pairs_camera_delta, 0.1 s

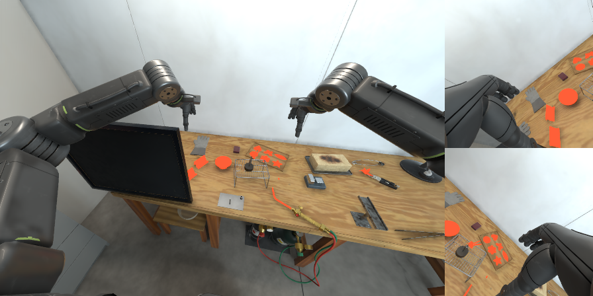R 247 -80 509, 0 69 72, 11 -72 69, 81, tips 13 -11 103, 18 88 105, 3 90 105, -10 90 102, -23 85 87. L -119 -104 541, 0 69 73, -11 72 -68, 81, tips 13 10 103, 18 -87 105, 4 -89 105, -11 -90 102, -23 -87 86. Base. Head 9 41. Camera 1605, 0 -75 -66

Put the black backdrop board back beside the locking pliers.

R: position x=+3 y=+0 z=+2 rotation rx=-0.1 ry=-0.1 rz=+0.1 thumb thumb_x=+0 thumb_y=+0 thumb_z=+0 index index_x=+0 index_y=+1 index_z=+0 middle middle_x=+0 middle_y=+0 middle_z=+0 ring ring_x=+0 ring_y=+0 ring_z=+0 little little_x=-1 little_y=+3 little_z=-2 | L: position x=+3 y=-1 z=+1 rotation rx=-0.1 ry=-0.1 rz=+0.1 thumb thumb_x=+0 thumb_y=+0 thumb_z=+0 index index_x=+0 index_y=-1 index_z=+0 middle middle_x=+0 middle_y=+0 middle_z=+0 ring ring_x=+0 ring_y=+1 ring_z=+0 little little_x=+0 little_y=-1 little_z=-1 | base forward=-1 left=+36 turn_left=-0.2 | head pan=-0.1 tilt=+0.0
